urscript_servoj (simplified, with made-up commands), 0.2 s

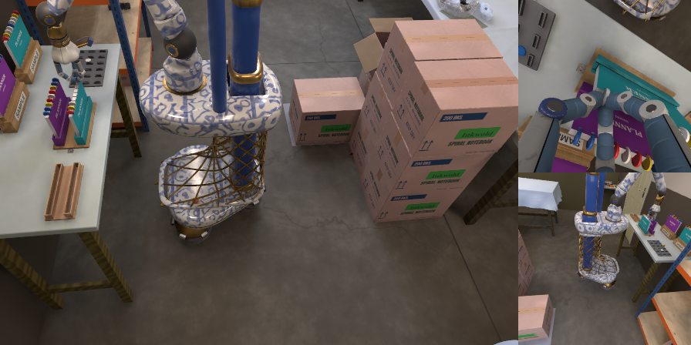R joints 31 20 33 118 -16 46 -78, 445 -18 925, -1 -1 -100, 0 100 -1, 2, tips 0 -10 146, 6 5 145, -7 5 145. Torso joints 513. Base. Camera -14 1177 1915, -12 -58 -80, -99 13 6
servoj([0.5382, 0.3565, 0.5757, 2.0632, -0.2753, 0.8063, -1.3643])
rq_move(252)
set_thumb([0.000, -0.010, 0.146])
set_index([0.006, 0.005, 0.145])
set_middle([-0.007, 0.005, 0.145])
set_torso([0.513])
set_base([0.000, 0.000, 0.0000])

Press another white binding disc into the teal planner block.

servoj([0.5390, 0.3549, 0.5764, 2.0626, -0.2740, 0.8078, -1.3656])
rq_move(193)
set_thumb([0.000, 0.019, 0.123])
set_index([-0.025, -0.016, 0.112])
set_middle([0.026, -0.016, 0.112])
set_base([0.000, 0.000, -0.0003])
